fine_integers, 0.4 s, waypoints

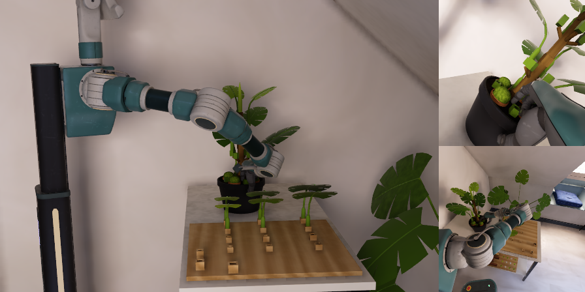R 542 -102 102, 3 51 -86, 6 86 51, 39, tips 15 10 124, 15 84 125, 7 44 74, -10 41 62, -22 39 58. Base. Camera -198 -1810 594, 35 92 -19, 93 -36 -2
54190,-10156,10154,1018,30203,8224,3892,1453,991,12405,1502,8396,12488,661,4370,7350,-1004,4069,6234,-2165,3933,5778,0,0,0

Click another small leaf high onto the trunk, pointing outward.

54093,-10926,11406,1095,30192,8227,3743,1454,1105,12406,1502,8269,12495,661,4376,7389,-1003,4068,6547,-2168,3938,5936,0,0,0
